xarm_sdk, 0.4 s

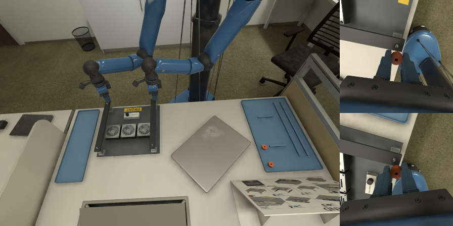R 501 -432 863, 3 -1 -100, -69 -72 -1, 23. L 407 -165 864, 0 0 -100, -92 -39 0, 23. Base. Camera 953 156 1598, -52 -23 -83, -32 94 -6
right.set_servo_cartesian([500.5, -432.0, 863.1, -179.4, -1.8, -43.6])
right.set_gripper_position(205)
left.set_servo_cartesian([406.8, -165.2, 864.2, -179.8, 0.0, -66.8])
left.set_gripper_position(205)
base.move(0.0, 0.0, 0.0)

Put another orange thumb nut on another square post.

right.set_servo_cartesian([515.4, -441.5, 858.1, -180.0, -0.3, -43.6])
right.set_gripper_position(0)
left.set_servo_cartesian([415.6, -179.4, 859.0, -180.2, -0.2, -66.8])
left.set_gripper_position(0)
base.move(-0.1, -0.1, 0.0)
